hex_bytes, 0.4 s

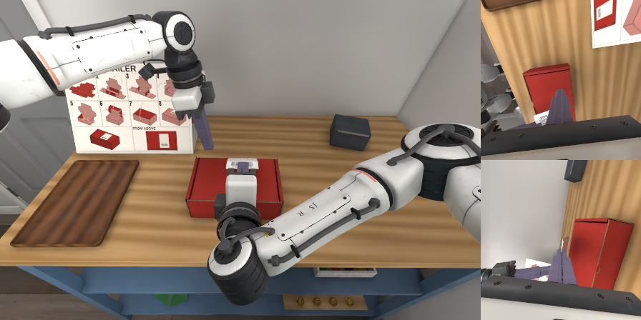R 6 357 342, 3 30 95, -1 95 -30, 0. L -83 354 425, 14 99 -1, 3 0 100, 0. Base. Head 0 44. Camera 1370, 0 69 72, 100 0 0

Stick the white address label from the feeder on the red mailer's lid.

7F486181F800800800FF9800800800800800800FFF800800800800800
